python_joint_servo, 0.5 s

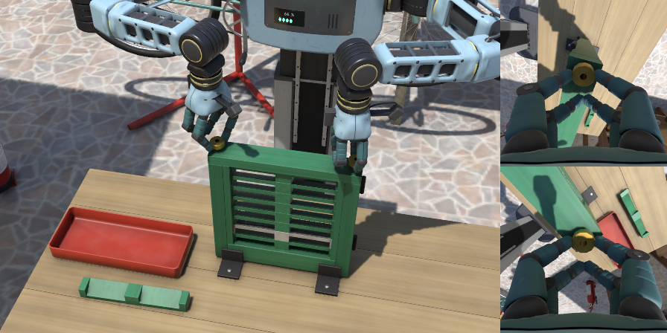R joints 94 45 -84 111 -84 97 -77, 431 -146 1105, -1 0 -100, 80 -60 0, 23, tips 19 -20 130, 19 19 131, -19 7 127, -19 -5 127. L joints 94 40 -84 106 -85 97 80, 449 124 1105, 0 0 -100, 97 25 0, 23, tips 19 19 131, 19 -20 131, -19 -5 127, -19 6 127. Torso joints 781. Base. Camera 1393 150 1987, -70 -16 -69, -21 98 -2
right.servo_j([1.644, 0.786, -1.473, 1.939, -1.467, 1.694, -1.337])
right.gripper.move(0.023)
right.move_thumb(0.019, -0.020, 0.130)
right.move_index(0.019, 0.019, 0.131)
right.move_middle(-0.019, 0.007, 0.127)
right.move_ring(-0.019, -0.005, 0.127)
left.servo_j([1.632, 0.696, -1.465, 1.842, -1.485, 1.693, 1.404])
left.gripper.move(0.023)
left.move_thumb(0.019, 0.019, 0.131)
left.move_index(0.019, -0.020, 0.131)
left.move_middle(-0.019, -0.005, 0.127)
left.move_ring(-0.019, 0.006, 0.127)
torso.move(0.781)
base.move(0.000, 0.000, 0.000)

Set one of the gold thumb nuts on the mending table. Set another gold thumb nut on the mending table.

right.servo_j([1.625, 0.748, -1.455, 1.852, -1.497, 1.705, -2.704])
right.gripper.move(0.008)
right.move_thumb(0.019, -0.004, 0.125)
right.move_index(0.019, -0.005, 0.120)
right.move_middle(-0.019, -0.003, 0.123)
right.move_ring(-0.019, 0.005, 0.121)
left.servo_j([1.652, 0.728, -1.488, 1.805, -1.483, 1.683, 2.693])
left.gripper.move(0.009)
left.move_thumb(0.019, 0.003, 0.125)
left.move_index(0.019, 0.004, 0.121)
left.move_middle(-0.019, 0.005, 0.122)
left.move_ring(-0.019, -0.004, 0.122)
